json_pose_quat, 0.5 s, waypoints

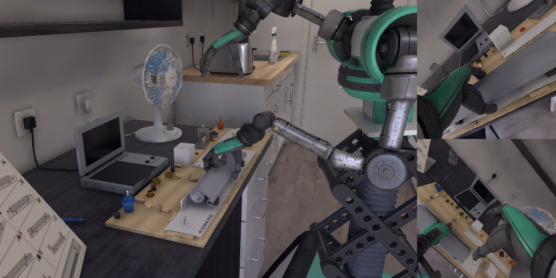R 491 29 342, 0 0 -100, 100 0 0, 96, tips 15 -12 123, 21 106 124, 4 106 125, -13 107 122, -28 104 102. L 480 119 50, 10 -1 -100, -97 24 -10, 68, tips 15 -7 125, 24 -90 125, 6 -90 126, -10 -43 56, -22 -41 51. Base. Camera 423 1130 511, 10 -94 -33, -99 -10 0
{"right": {"position": [0.491, 0.029, 0.342], "rotation": [0.000, -0.707, -0.707, 0.000], "gripper": 0.096, "thumb": [0.015, -0.012, 0.123], "index": [0.021, 0.106, 0.124], "middle": [0.004, 0.106, 0.125], "ring": [-0.013, 0.107, 0.122], "little": [-0.028, 0.104, 0.102]}, "left": {"position": [0.480, 0.119, 0.050], "rotation": [0.034, -0.616, 0.786, -0.035], "gripper": 0.068, "thumb": [0.015, -0.007, 0.125], "index": [0.024, -0.090, 0.125], "middle": [0.006, -0.090, 0.126], "ring": [-0.010, -0.043, 0.056], "little": [-0.022, -0.041, 0.051]}, "base": [0.000, 0.000, 0.000]}

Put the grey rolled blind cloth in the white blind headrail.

{"left": {"position": [0.480, 0.119, 0.056], "gripper": 0.072, "thumb": [0.015, -0.002, 0.125], "ring": [-0.010, -0.041, 0.065], "little": [-0.022, -0.040, 0.057]}}
